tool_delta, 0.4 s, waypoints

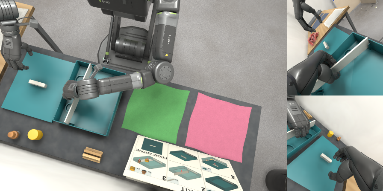R -489 832 373, 0 100 0, -22 0 -98, 47, tips 14 16 124, 21 78 125, 4 78 125, -12 79 122, -27 81 109. L -289 924 253, -2 100 -9, 91 -2 -41, 19, tips 15 -30 124, 21 -64 125, 4 -62 125, -12 -62 121, -28 -65 110. Base. Camera 982, 0 97 25, 100 0 0

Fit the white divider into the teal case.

R500500500500500500501t500500500i500500500m500500500r500500500l500500500 L499499499500500500494t500494500i500503500m500504500r500503500l500505500
